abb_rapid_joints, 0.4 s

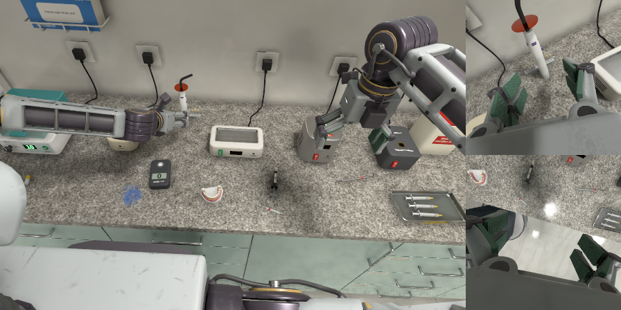R joints 11 105 8 115 -68 101 -153, 419 -444 319, 0 0 -100, 0 -100 0, 112. L joints 97 30 -112 104 -150 55 -88, 692 8 132, 81 -18 -55, -22 -98 0, 75. Torso joints 351. Camera 11 -194 743, 65 -1 -76, 4 -100 4
T_ROB_R: MoveAbsJ [11.5,105.4,8.1,115.5,-67.5,100.6,-152.9], vmax, fine, tool0;
T_ROB_R: g_MoveTo 111.9;
T_ROB_L: MoveAbsJ [97.4,29.6,-112.1,104.4,-150.3,55.1,-88.3], vmax, fine, tool0;
T_ROB_L: g_MoveTo 75.0;
Set_torso [350.5];

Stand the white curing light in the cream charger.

T_ROB_L: MoveAbsJ [96.6,29.3,-112.2,103.4,-152.6,54.7,-87.4], vmax, fine, tool0;
